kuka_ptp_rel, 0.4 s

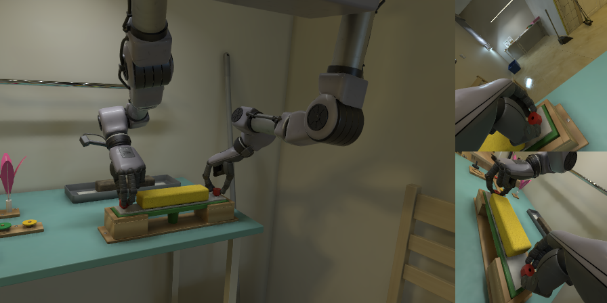R joints -8 -10 96 18 -56 -50, 415 -143 95, 9 1 -100, 78 62 7, 22, tips 15 28 124, 22 65 125, 5 64 126, -12 43 56, -28 39 51. L joints 36 -14 31 0 -107 -167, 417 137 95, -7 -5 -100, 100 3 -7, 22, tips 14 -28 124, 22 -65 126, 5 -65 125, -12 -43 55, -28 -40 51. Torso joints 631. Base. Camera -503 423 431, 82 -53 -20, -53 -85 7

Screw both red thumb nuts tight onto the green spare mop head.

R: PTP_REL {A1 9.64, A2 7.40, A3 -5.57, A4 18.42, A5 -23.59, A6 -29.11}
R: GRIP(33.2)
R: SET_thumb({thumb_x 0.0, thumb_y -7.4, thumb_z 0.0})
R: SET_index({index_x 0.7, index_y 6.4, index_z 0.2})
R: SET_middle({middle_x 0.0, middle_y 7.3, middle_z 0.5})
R: SET_ring({ring_x -0.2, ring_y -0.7, ring_z 4.2})
R: SET_little({little_x 0.2, little_y -0.9, little_z 3.9})
L: PTP_REL {A1 -10.62, A2 5.97, A3 25.37, A4 22.34, A5 -2.91, A6 31.44}
L: GRIP(33.6)
L: SET_thumb({thumb_x -0.1, thumb_y 7.7, thumb_z 0.5})
L: SET_index({index_x 0.7, index_y -5.8, index_z 0.3})
L: SET_middle({middle_x 0.0, middle_y -5.6, middle_z 0.3})
L: SET_ring({ring_x -0.2, ring_y 1.6, ring_z 4.5})
L: SET_little({little_x -0.3, little_y 0.8, little_z 3.6})
